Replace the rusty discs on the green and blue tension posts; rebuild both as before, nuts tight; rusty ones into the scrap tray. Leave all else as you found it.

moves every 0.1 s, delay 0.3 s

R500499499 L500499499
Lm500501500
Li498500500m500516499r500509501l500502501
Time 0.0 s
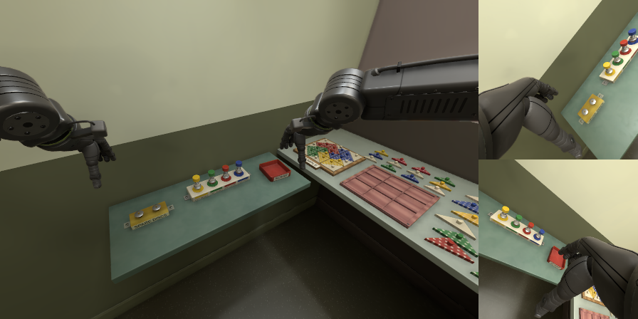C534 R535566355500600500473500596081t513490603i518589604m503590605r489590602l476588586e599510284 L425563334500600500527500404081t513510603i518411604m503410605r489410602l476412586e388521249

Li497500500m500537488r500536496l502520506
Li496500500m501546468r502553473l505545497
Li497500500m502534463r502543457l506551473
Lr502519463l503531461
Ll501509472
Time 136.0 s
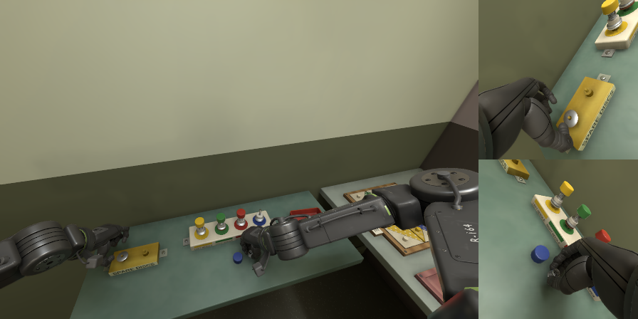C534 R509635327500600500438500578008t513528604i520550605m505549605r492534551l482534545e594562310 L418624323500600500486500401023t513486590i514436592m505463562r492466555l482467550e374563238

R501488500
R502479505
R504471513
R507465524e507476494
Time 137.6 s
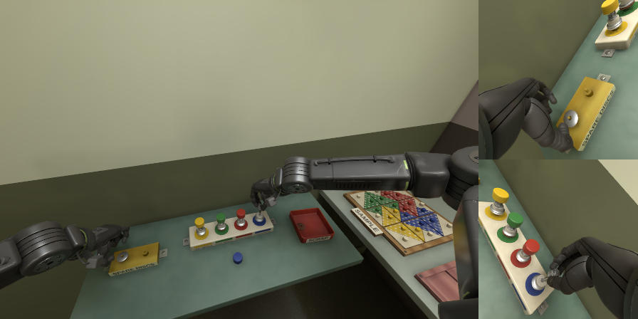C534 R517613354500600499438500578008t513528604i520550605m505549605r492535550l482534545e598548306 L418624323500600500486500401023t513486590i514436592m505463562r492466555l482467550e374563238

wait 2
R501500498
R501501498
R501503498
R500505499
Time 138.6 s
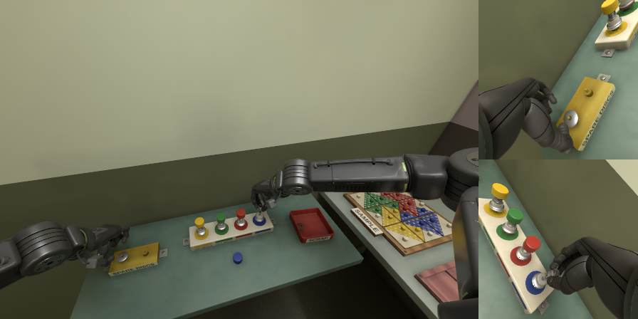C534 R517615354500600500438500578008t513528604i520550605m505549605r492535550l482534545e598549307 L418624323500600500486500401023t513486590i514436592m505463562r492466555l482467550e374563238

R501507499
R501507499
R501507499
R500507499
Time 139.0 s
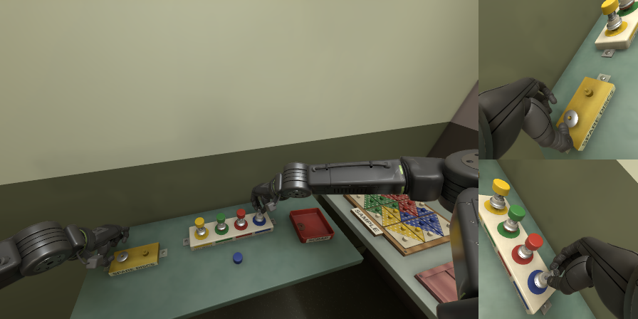C534 R517618354500600500438500578008t513528604i520550605m505549605r492535550l482534545e598550307 L418624323500600500486500401023t513486590i514436592m505463562r492466555l482467550e374563238

R500507499
R500506499
R500504499
hold
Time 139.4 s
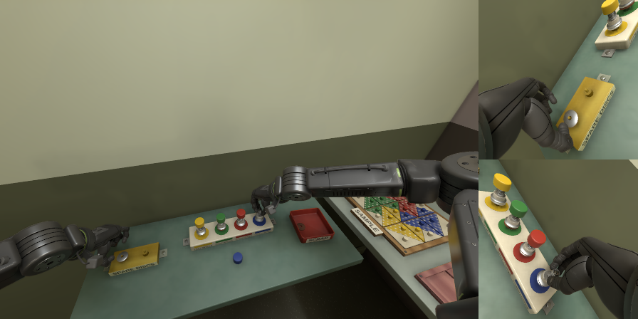C534 R517620354500600500438500578008t513528604i520550605m505549605r492535550l482534545e597551307 L418624323500600500486500401023t513486590i514436592m505463562r492466555l482467550e374563238

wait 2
Rt500503500i500499500m500499500
Rt501500500i500500501m500499500
Rt500499500i500501500m500501500
Rt500498500i500502500m500502500
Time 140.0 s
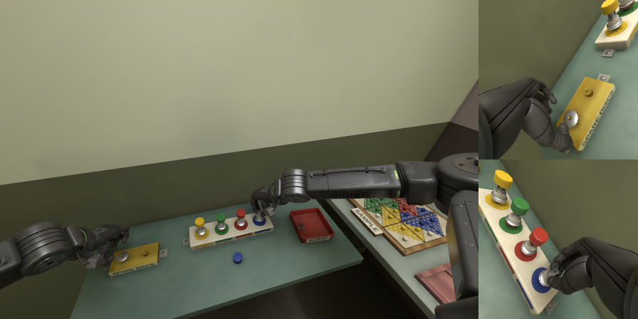C534 R517621354500600500438500578008t513528604i520549605m505549605r492535550l482534545e597552308 L418624323500600500486500401023t513486590i514436592m505463562r492466555l482467550e374563238

Rt500498500i500503500m500503500
Rt500497500i500503500m500503500
Rt500495500i500506500m500508500r500500502l500500501
Rt499496500l500500502
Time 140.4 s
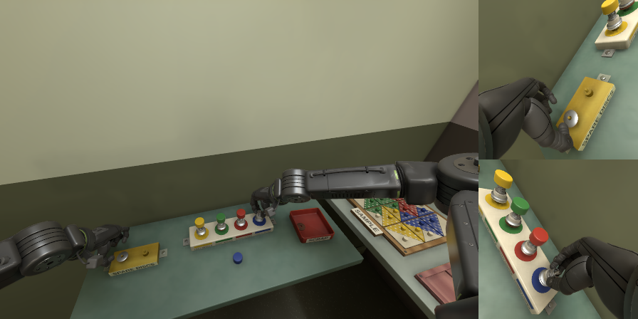C534 R517622354500600500438500578012t513526605i520551605m505550605r492535550l482534545e597552308 L418624323500600500486500401023t513486590i514436592m505463562r492466555l482467550e374563238

Rt499497500l500500502
Rr500500502
Ri500501500l500500501
Rr500500502l500500501
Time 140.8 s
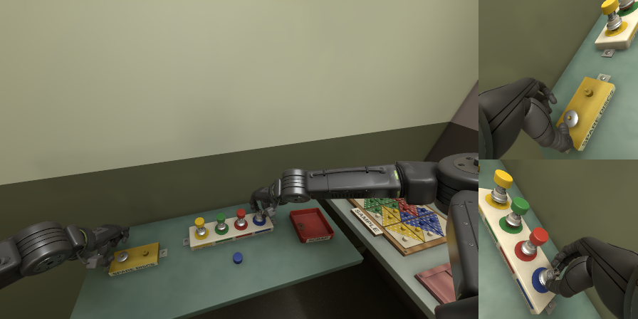C534 R517622354500600500438500578023t513522605i520557605m505558605r492535552l482534547e597552308 L418624323500600500486500401023t513486590i514436592m505463562r492466555l482467550e374563238

R501492499t500495500i500505500m500504500r500499502l501499502
R501478499t500493500i500507500m500507500l501499502
R498467495500496500500e502483496
R492465486500488500500m500503500
R485473475500481500500
R478485464500477500500
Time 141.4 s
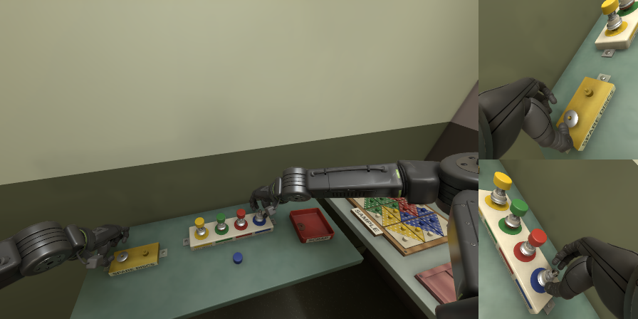C534 R517619354500600500438500578032t512517605i520562605m505562605r492534555l482533549e598551307 L418624323500600500486500401023t513486590i514436592m505463562r492466555l482467550e374563238

R474499457500476500500
R472509453500475500500
R473518454499475500500
R475525456499475500500
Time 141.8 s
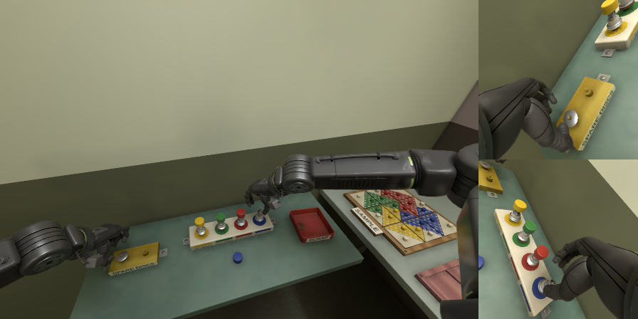C534 R513610348500600500426500567039t512514605i520565605m505565606r492533555l482533550e599546306 L418624323500600500486500401023t513486590i514436592m505463562r492466555l482467550e374563238

R478530462499475500500e483509514
R483533469500475501500e480507514
R488533478500477501500e481507513
R493532486500481501500e486510510
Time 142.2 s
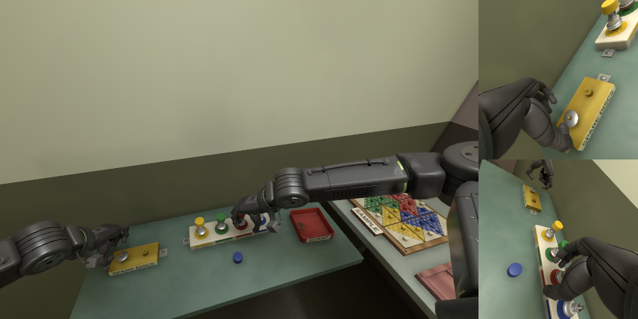C534 R504614333501600500410501543039t512514605i520565605m505565606r492533555l482533550e595548309 L418624323500600500486500401023t513486590i514436592m505463562r492466555l482467550e374563238

R497524493500487500500e490509507
R500515497500493500500e494505504
hold
hold
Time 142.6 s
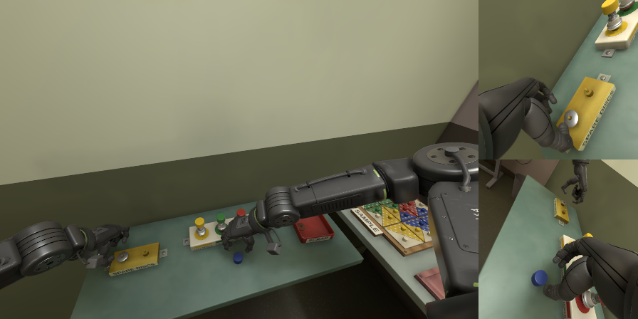C534 R499626325500600500402500518039t512514605i520565605m505565606r492533555l482533550e589551313 L418624323500600500486500401023t513486590i514436592m505463562r492466555l482467550e374563238

R500500499
hold
R500500499
R500503499
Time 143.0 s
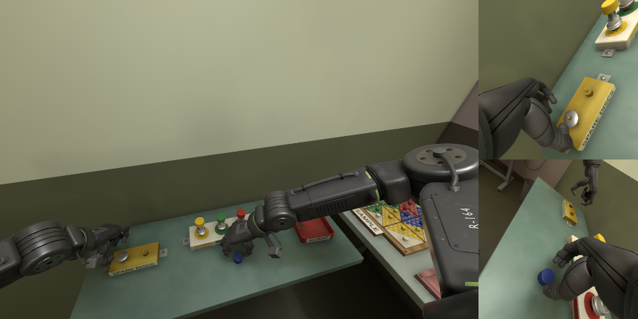C534 R499629324500600500401500512039t512514605i520565605m505565606r492533555l482533550e588552314 L418624323500600500486500401023t513486590i514436592m505463562r492466555l482467550e374563238

R500507498
R500511498
R500512498
R500511499
R500509499
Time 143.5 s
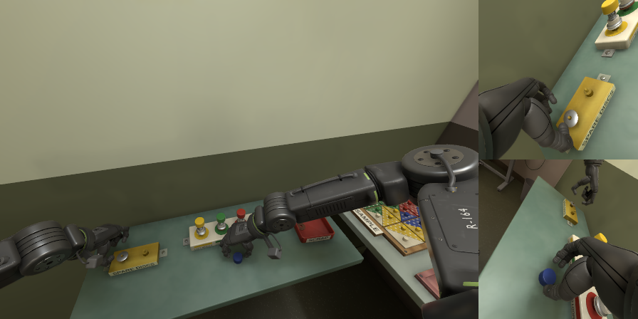C534 R499631324500600500401500512039t512514605i520565605m505565606r492533555l482533550e588552314 L418624323500600500486500401023t513486590i514436592m505463562r492466555l482467550e374563238

R501506499
hold
hold
R500500499t500504500i500497500m500497500
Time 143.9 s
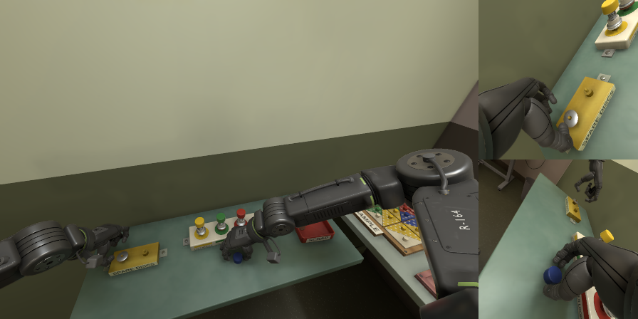C534 R499634324500600500401500512039t512514605i520565605m505565606r492533555l482533550e587555315 L418624323500600500486500401023t513486590i514436592m505463562r492466555l482467550e374563238

Rt500506500i500495500m500495500
R500500499i500495500m500495500
Rt500505500i500495500m500494500
Rt500501500i500499500m500499500
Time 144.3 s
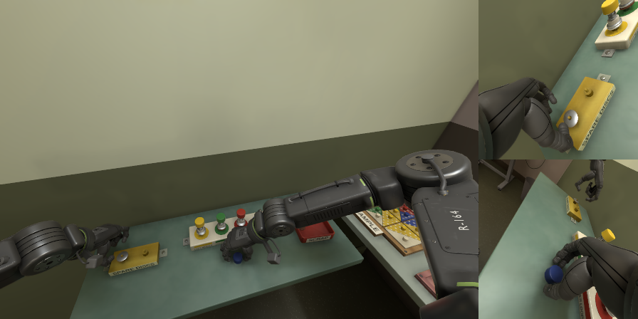C534 R499635324500600500401500512035t513516605i520564605m505564606r492533555l482533550e587555315 L418624323500600500486500401023t513486590i514436592m505463562r492466555l482467550e374563238

Rt500506499i499497499m500497499r500500499
Rt501511497i499494499m500495498r500500498l500500498
Rt501514497i499493499m500493498r500500497
Rt501512497
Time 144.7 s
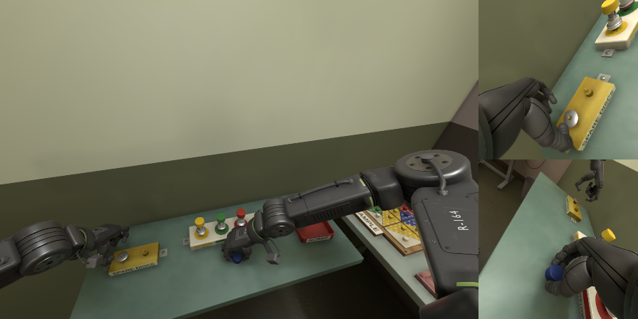C534 R499635324500600500401500512026t513521605i520559605m505559606r492533555l482533550e587555315 L418624323500600500486500401023t513486590i514436592m505463562r492466555l482467550e374563238

Ri499493498m500493498r500500498l501500498
Rr500500498
Rr500500498l500500498
Rr500500498l500500498
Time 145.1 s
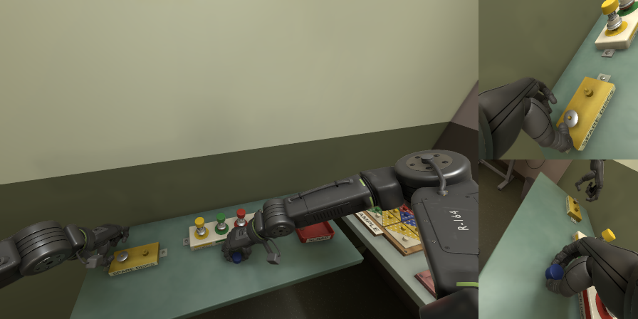C534 R499635324500600500401500512021t513523604i520557605m506557605r492533552l482533548e587555315 L418624323500600500486500401023t513486590i514436592m505463562r492466555l482467550e374563238

hold
Rm499494498r500501498l500500498
hold
hold
hold
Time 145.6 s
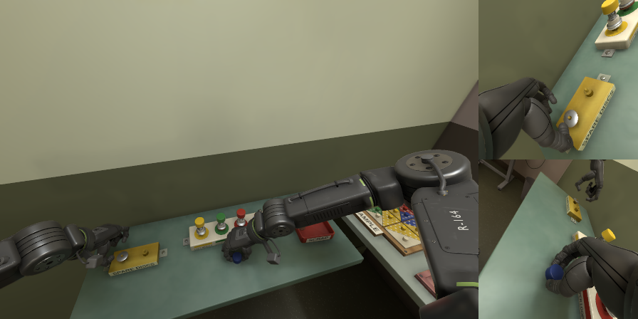C534 R499635324500600500401500512021t513523604i520557605m506557605r492533550l482533545e587555315 L418624323500600500486500401023t513486590i514436592m505463562r492466555l482467550e374563238

R500499499r499501499l500501499
R501494500500498500500
R501487501500495500500e504496498
R504480505500490500500e507493496
R508473512500485500500t500512497r500501499l500501500
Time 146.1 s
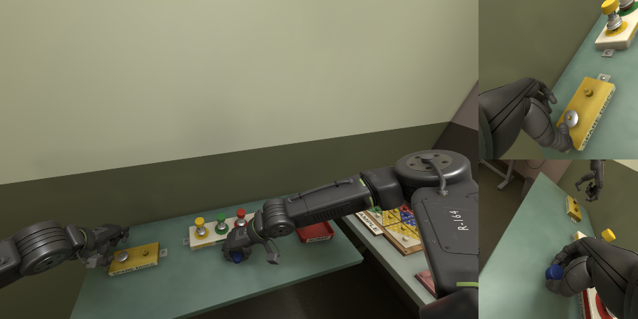C534 R499635324500600500401500512021t513523604i520557605m505557605r492535548l482534543e587555315 L418624323500600500486500401023t513486590i514436592m505463562r492466555l482467550e374563238

R513467521500481500500
R518464529500478500500
R521463534500476501500
R523465537500475501500
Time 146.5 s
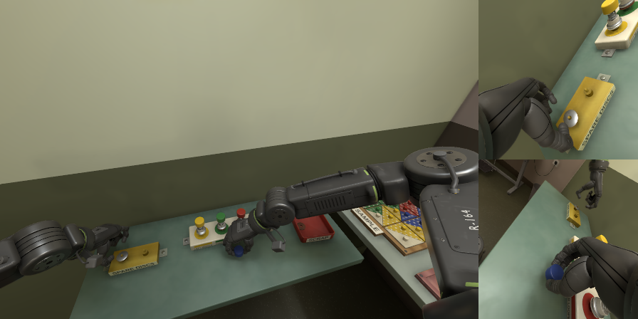C534 R501628327501600500400501500021t513523604i520557605m505557605r491536547l482535543e589553314 L418624323500600500486500401023t513486590i514436592m505463562r492466555l482467550e374563238

R524468539499476501500
R525472539499476501500
R524479538500476500500e481497511
R521489534500476500500e476496513
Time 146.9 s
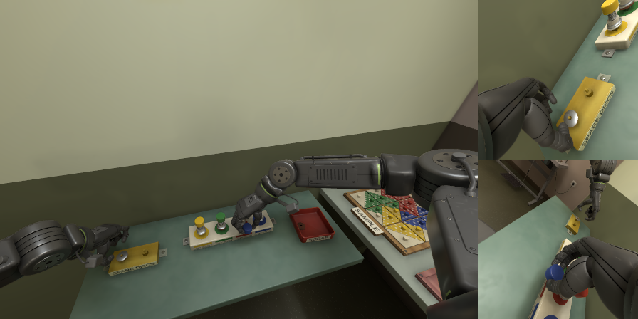C534 R507617338501600500403501474021t512523604i520557605m505557605r491536547l482535543e591553312 L418624323500600500486500401023t513486590i514436592m505463562r492466555l482467550e374563238

R516498526501477500500
R510507516501480500500
R506510508500484500500
hold
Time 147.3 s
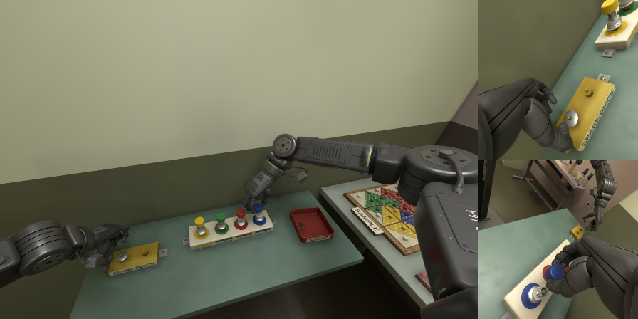C534 R515610351500600499414500449021t512523604i520557605m505557605r491536547l482535543e587553314 L418624323500600500486500401023t513486590i514436592m505463562r492466555l482467550e374563238

hold
hold
R500500499501500499500
hold
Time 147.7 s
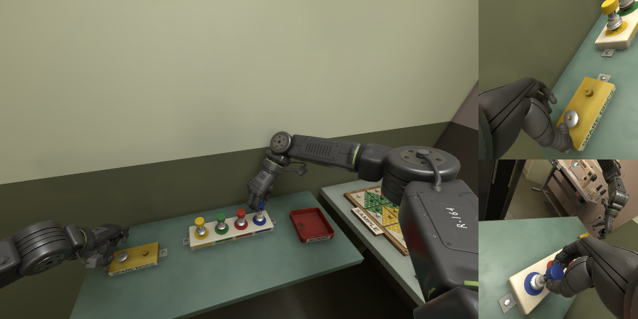C534 R517613354499600499423499436021t512523604i520557605m505557605r491536547l482535543e581555317 L418624322500600500486500401023t513486590i514436592m505463562r492466555l482467550e374563237

hold
hold
R502500499
R503501499
